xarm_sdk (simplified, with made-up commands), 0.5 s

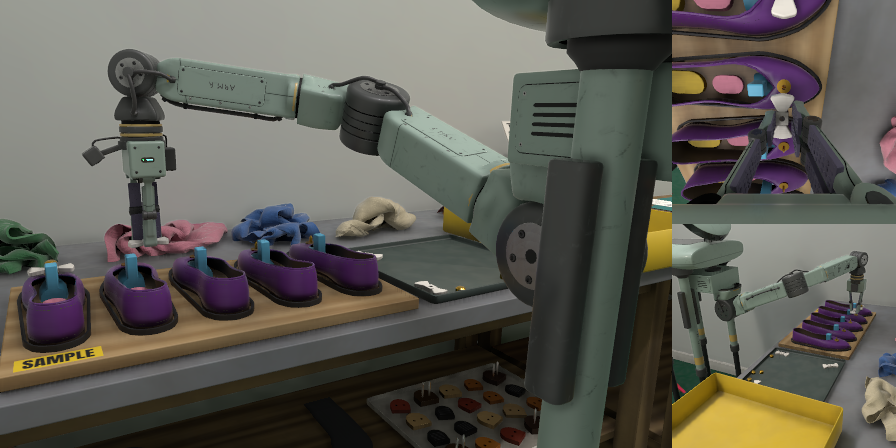R 742 340 935, 0 0 -100, 100 0 0, 20. Base. Camera -140 474 1131, 86 -46 -21, -47 -88 1
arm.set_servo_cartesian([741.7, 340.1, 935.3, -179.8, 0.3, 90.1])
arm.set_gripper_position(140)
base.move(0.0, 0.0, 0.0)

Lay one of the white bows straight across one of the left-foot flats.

arm.set_servo_cartesian([742.5, 350.2, 931.7, -179.8, 0.1, 90.2])
arm.set_gripper_position(117)
base.move(0.0, 0.1, 0.0)
